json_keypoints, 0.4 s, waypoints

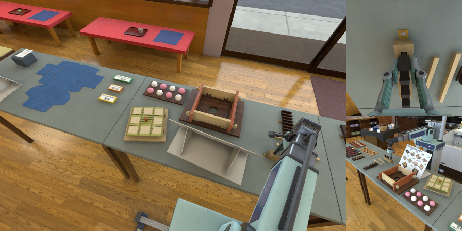R 574 -204 72, 0 0 -100, 100 1 0, 21. Base. Camera 25 195 886, 57 20 -79, 33 -94 0
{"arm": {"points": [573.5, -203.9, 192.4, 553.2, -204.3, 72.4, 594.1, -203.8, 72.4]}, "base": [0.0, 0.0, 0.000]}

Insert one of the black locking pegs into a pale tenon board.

{"arm": {"points": [579.6, -187.7, 259.1, 569.4, -188.3, 139.1, 589.4, -188.1, 139.0]}, "base": [0.1, -0.1, 0.000]}
